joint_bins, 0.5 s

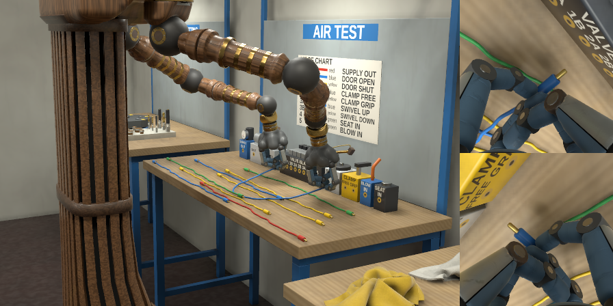R joints 56 78 -117 103 60 -60 -122, 672 -299 41, 21 0 -98, -98 -1 -21, 0, tips 0 35 115, 12 1 157, 0 -7 139, -12 0 157. L joints 31 64 -102 98 50 -79 -106, 670 41 44, 21 1 -98, 98 2 21, 0, tips 0 -35 115, 11 0 157, 0 7 140, -11 0 156. Torso joints 465. Base. Camera -643 -2087 628, 45 87 -20, 89 -46 0

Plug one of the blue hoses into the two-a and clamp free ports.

128 128 128 128 128 128 128 0 128 128 128 128 128 128 128 128 128 128 128 128 127 128 128 127 128 129 127 0 128 128 128 128 128 128 128 128 128 128 128 128 128 128 128 128
